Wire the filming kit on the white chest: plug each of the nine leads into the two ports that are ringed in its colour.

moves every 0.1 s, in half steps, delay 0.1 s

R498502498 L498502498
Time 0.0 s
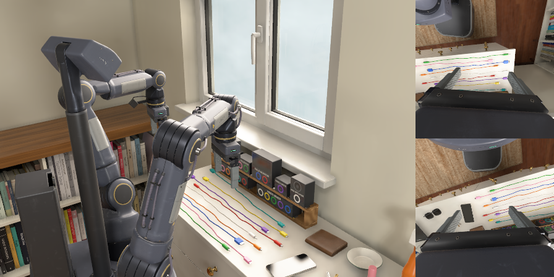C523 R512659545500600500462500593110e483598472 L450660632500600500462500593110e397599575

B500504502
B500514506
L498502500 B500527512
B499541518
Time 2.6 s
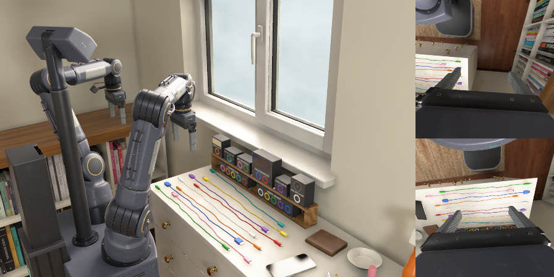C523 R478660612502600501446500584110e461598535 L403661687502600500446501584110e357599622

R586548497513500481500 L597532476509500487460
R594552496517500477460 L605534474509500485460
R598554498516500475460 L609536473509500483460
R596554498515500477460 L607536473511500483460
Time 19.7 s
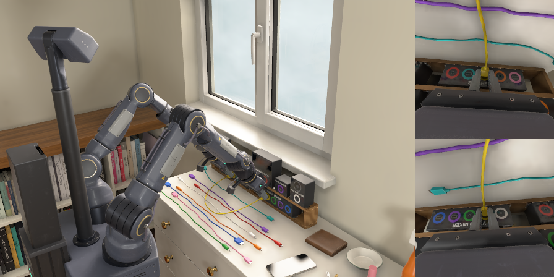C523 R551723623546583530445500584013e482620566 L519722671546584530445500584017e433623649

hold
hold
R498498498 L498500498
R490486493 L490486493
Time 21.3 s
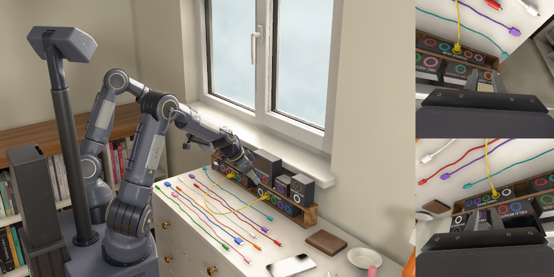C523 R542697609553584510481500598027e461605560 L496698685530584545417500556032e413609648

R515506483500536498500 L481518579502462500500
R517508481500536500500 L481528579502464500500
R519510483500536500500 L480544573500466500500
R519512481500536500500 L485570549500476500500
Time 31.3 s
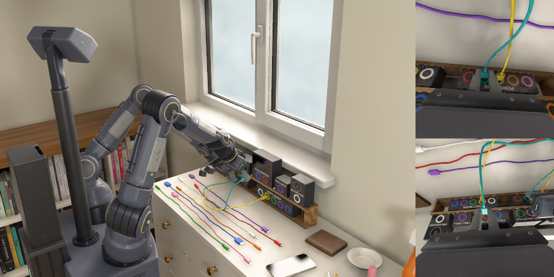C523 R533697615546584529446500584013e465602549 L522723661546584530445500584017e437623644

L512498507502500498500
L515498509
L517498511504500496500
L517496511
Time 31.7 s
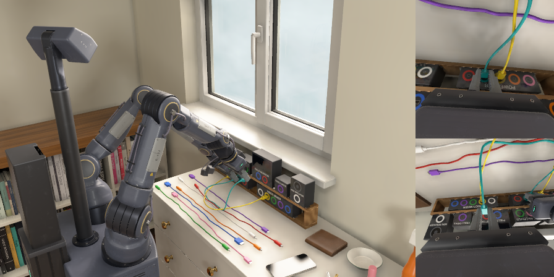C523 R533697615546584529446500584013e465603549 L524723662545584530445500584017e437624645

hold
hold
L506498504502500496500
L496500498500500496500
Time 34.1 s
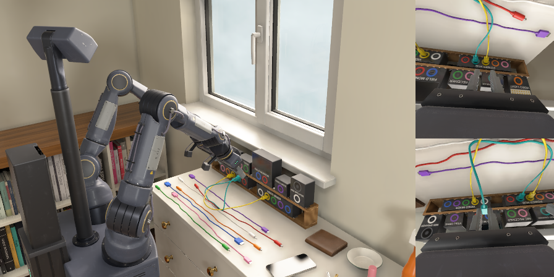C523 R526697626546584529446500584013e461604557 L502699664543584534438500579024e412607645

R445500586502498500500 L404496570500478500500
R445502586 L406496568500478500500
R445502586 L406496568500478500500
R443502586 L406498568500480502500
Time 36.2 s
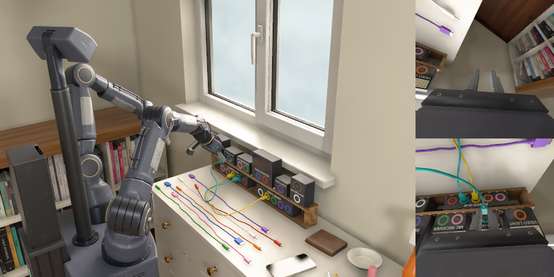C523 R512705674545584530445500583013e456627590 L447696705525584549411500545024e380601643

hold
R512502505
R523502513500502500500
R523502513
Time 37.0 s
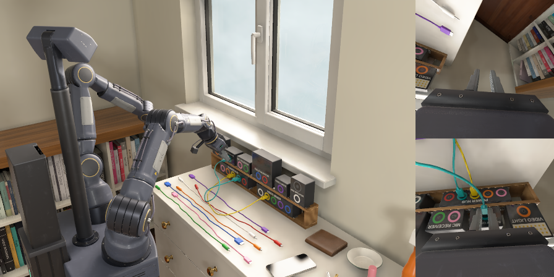C523 R516706677545584529446500584013e460631592 L447696705525584549411500545024e380601643

R514498507
R519496509504498496500
R519496509
hold
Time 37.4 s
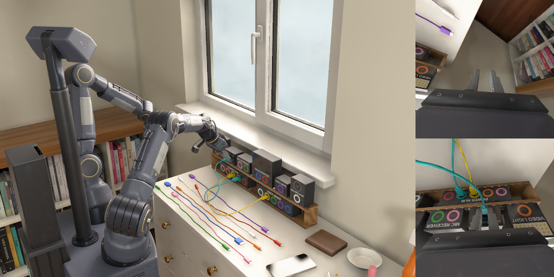C523 R517706678545584529446500584013e461633593 L447696705525584549411500545024e380601643

hold
R519496509
hold
R521496511
R523494513506500494500
R527494514
hold
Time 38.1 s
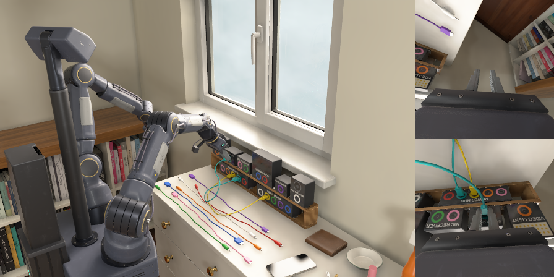C523 R517706678545585529446500584013e461633593 L447696705525584549411500545024e380601643

hold
R527494514507498492500
hold
hold
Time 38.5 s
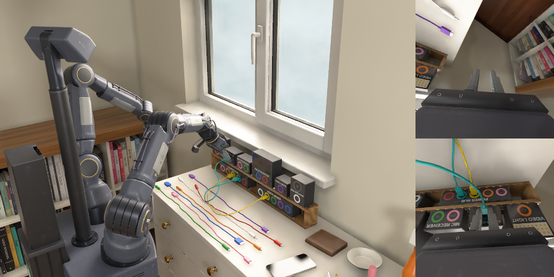C523 R517706678545585529446500584013e461633593 L447696705525584549411500545024e380601643

R514498507504500496500
R504500500502500498510
R500500498502498498505
hold
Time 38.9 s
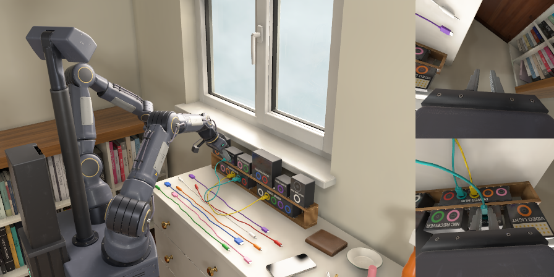C523 R517706678545585529446500584013e461632593 L447696705525584549411500545024e380601643

hold
hold
hold
hold
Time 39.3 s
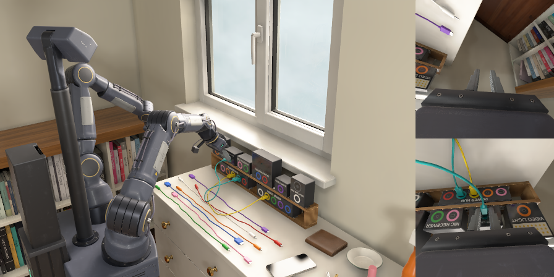C523 R517706678545584529445500584018e460632592 L447696705525584549411500545024e380601643

R500500496
R496500494
R492500493
R492502493
hold
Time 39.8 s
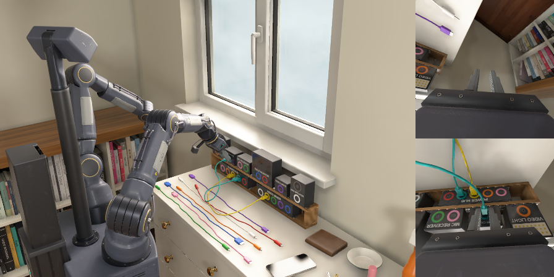C523 R516705677546584530445500584018e459631592 L447696705525584549411500545024e380601643

R498500496
hold
hold
R500500496500500500482
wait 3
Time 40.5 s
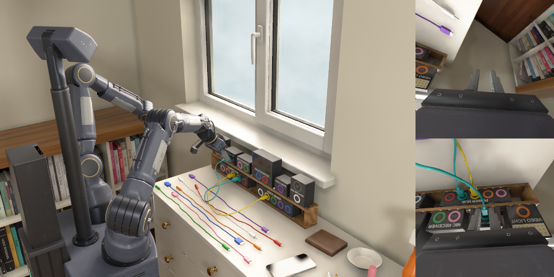C523 R516705677546584529445500584018e459630592 L447696705525584549411500545024e380601643

hold
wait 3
R502500500502500500500
R504500502
R508498503502500498500
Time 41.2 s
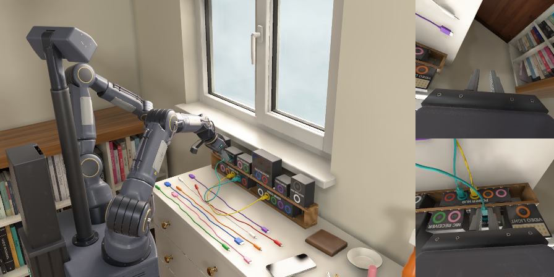C523 R516705677545584530445500584013e459630592 L447696705525584549411500545024e380601643

R512498505
R514498507504500496500
R517496509
hold
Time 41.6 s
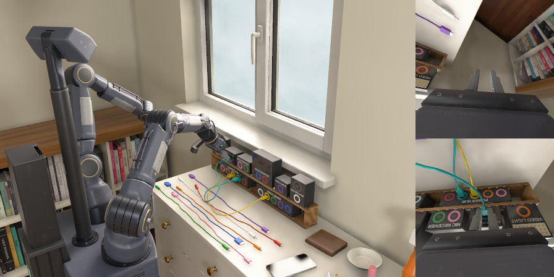C523 R516705677545584529446501584013e460632592 L447696705525584549411500545024e380601643

hold
R506498502
R498502496504500498500
R496502494502500500500
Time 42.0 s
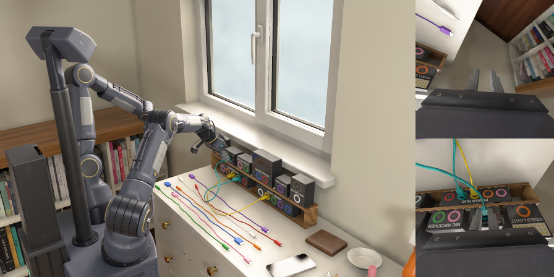C523 R516706677546584530446500584013e459631592 L447696705525584549411500545024e380601643

hold
hold
R496502496500500500510
R496502496498500500507
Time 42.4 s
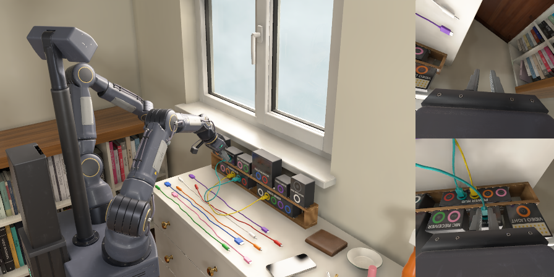C523 R516706677546584530446500584013e459630592 L447696705525584549411500545024e380601643

hold
R496502494500500502500
R498500496
hold
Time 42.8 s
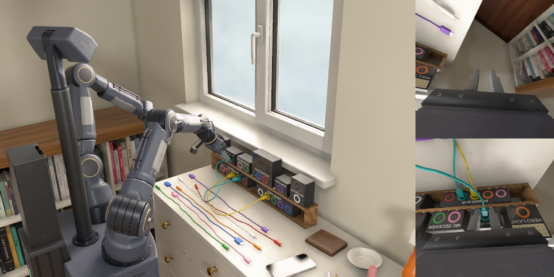C523 R515706677546584530445500584020e459630592 L447696705525584549411500545024e380601643

R498498496
R489484489
R483468477500504500500
R493464448500514500500
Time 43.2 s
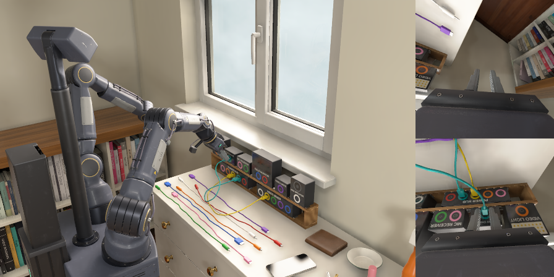C523 R514703676546584530446500584020e458629591 L447696705525584549411500545024e380601643

R509474417500526500500
R522482398500536500500
R526488396500538500500 L502500494500498500496
R530492394500540500500 L511500483500492500500
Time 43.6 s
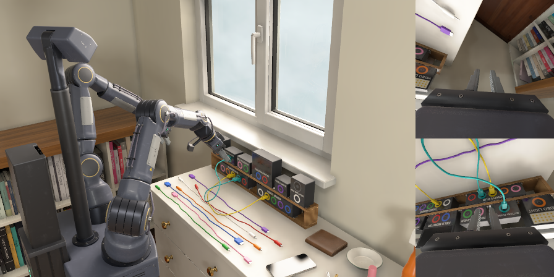C523 R517698656551584518467500594020e452617582 L447696705525584549411500545024e380601643

R528494396500538500500 L526500468500486500500
R532496394498540500500 L545502449500476500500
R534498396498540500500 L556504434500468500500
R538504397500540500500 L564508426500464500500
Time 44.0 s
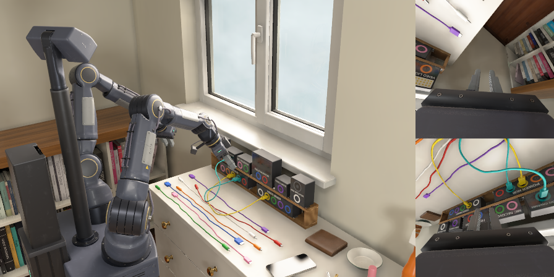C523 R524696634554584503495500600020e450612577 L456696695516584552405500530020e388601643

R540506401500538500500 L559512424500464500500
R542508397500538500500 L561514420500464500500
R542508399500538500500 L559516422500464500500e583516489
R540508399500538500500 L559516420500464500500
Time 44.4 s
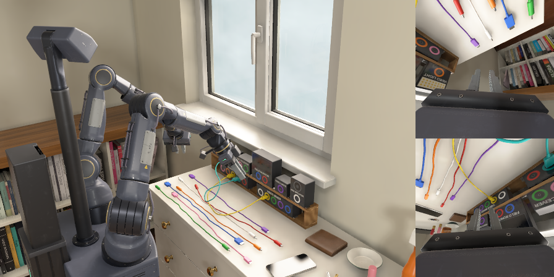C523 R533698614553584488522499597020e451611574 L469699680502584554400500504020e405603642

R540510399498538500500 L559520422500464500500
R540510401498538500500 L556532426500468500500
R540510401500538500500 L548550437500472498500
R538508401500538500500 L530572460500482498500
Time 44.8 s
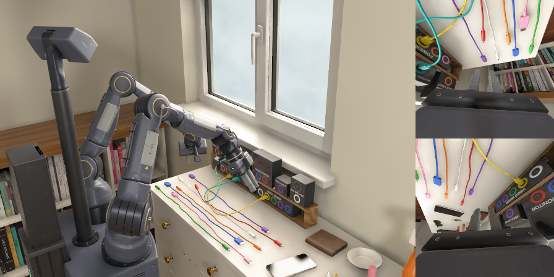C523 R542700593547584474549500587020e456611573 L481705665489584553402500480020e425610636

R538508401500538498500 L513586481500492500500
R536508406500538498500 L502574496500498500500
R536510404500538500500 L498552498
R536518404500538500500 L498526498
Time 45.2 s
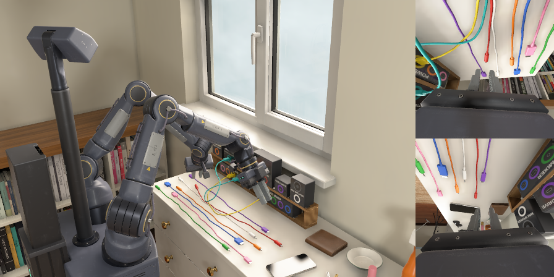C523 R550701572538584461571500570020e464613571 L483720662487584553403500476020e435617634

R533534412500534500500
R522564441498524500500
R510586471500512500500
R501580490
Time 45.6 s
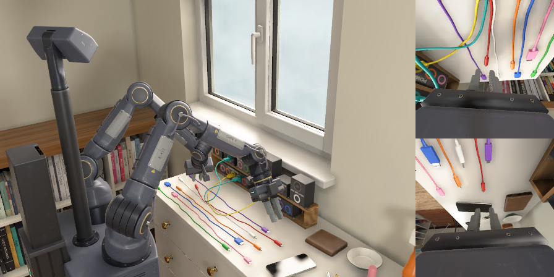C523 R555713559530584455583500556020e474620574 L483721662487584553403500476020e435617634

R498558496
R498528500
R498510500500500500500
hold
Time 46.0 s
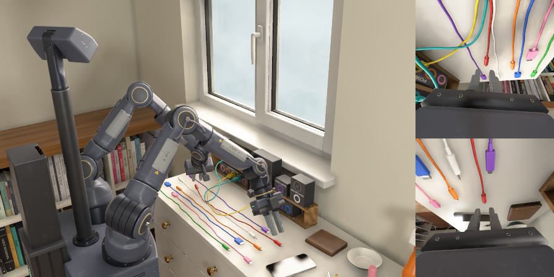C523 R555721559530584455583500555020e477624577 L483721662487584553403500476020e435617634

L498502500
hold
hold
R498500502 L496502502
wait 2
R498502500
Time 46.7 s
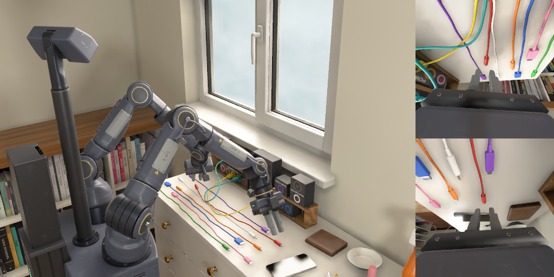C523 R555721559530584455583500556020e477624577 L482721663487584553403500476020e435617635

hold
hold
R498514498 L496514500
R498528498 L496528500
R498536500e510514505 L496536500e512514507
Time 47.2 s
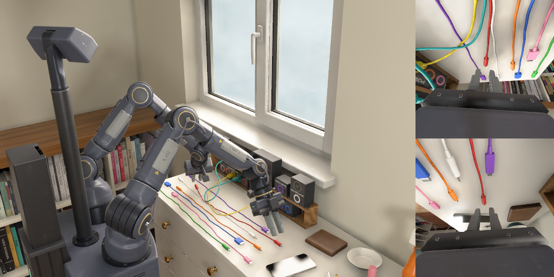C523 R555724559530584455583500556020e477625578 L482724663487584553403500476020e436618635

R498534500e510514505 L498536500
R496532498e508514507 L498532500
R496528500e506512508 L498528500
R498518500e504506504 L496518500
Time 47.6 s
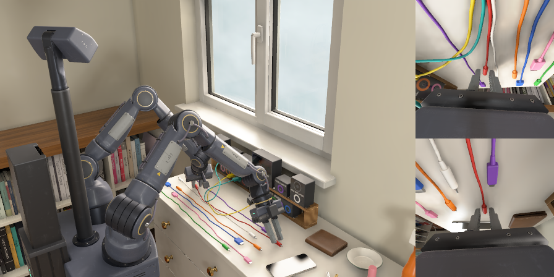C523 R555730559530584455583500556020e479628579 L482730663487584553403500476020e439621635

Re502502500
R500504500500500498500
R500504500500500498480 L498504498500500500480
R500504500500500500500
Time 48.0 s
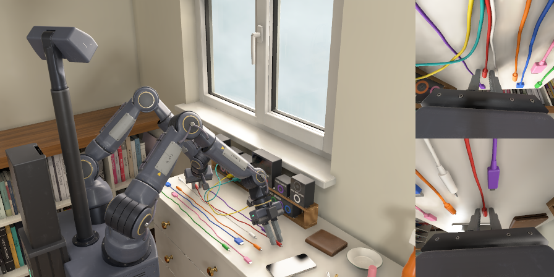C523 R555731559531584455583500556020e479630581 L482731663487584553403500476020e440622635

hold
hold
hold
hold
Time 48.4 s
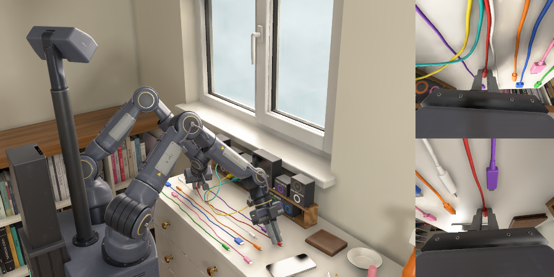C523 R555731559530584455583500556010e480630580 L482731663487584553403500476010e440622635

hold
hold
R492482498 L500482496
R488458503500498500500 L499458490500504498500
R487438509500488500500 L495432476500514500500
